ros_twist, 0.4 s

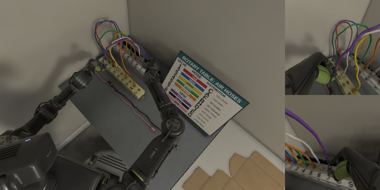R 733 -65 127, 32 61 -73, 89 -45 2, 11, tips 15 28 125, 15 64 126, 7 44 68, -10 41 60, -21 40 55. L 599 144 161, 54 -41 -73, -61 -79 0, 2, tips 15 -34 124, 16 -57 126, 6 -45 63, -10 -44 56, -22 -42 50. Base. Camera 135 -258 1034, 39 14 -91, 35 -93 1

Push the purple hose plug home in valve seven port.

right_twist: {linear: {x: 0.000, y: 0.003, z: -0.003}, angular: {x: 0.00, y: 0.00, z: 0.00}}
right_gripper: {position: 0.002}
right_thumb: {thumb_x: 0.000, thumb_y: 0.016, thumb_z: 0.000}
right_index: {index_x: 0.000, index_y: -0.015, index_z: 0.000}
right_middle: {middle_x: -0.002, middle_y: -0.002, middle_z: 0.016}
right_ring: {ring_x: 0.000, ring_y: 0.000, ring_z: 0.007}
right_little: {little_x: -0.001, little_y: -0.002, little_z: 0.010}
left_twist: {linear: {x: 0.000, y: 0.000, z: 0.000}, angular: {x: 0.00, y: 0.00, z: 0.00}}
left_gripper: {position: 0.000}
left_thumb: {thumb_x: 0.000, thumb_y: 0.000, thumb_z: 0.000}
left_index: {index_x: 0.000, index_y: 0.000, index_z: 0.000}
left_middle: {middle_x: 0.000, middle_y: 0.000, middle_z: 0.000}
left_ring: {ring_x: 0.000, ring_y: 0.000, ring_z: 0.000}
left_little: {little_x: 0.000, little_y: 0.000, little_z: 0.000}
cmd_vel: {linear: {x: 0.000, y: 0.000}, angular: {z: 0.000}}
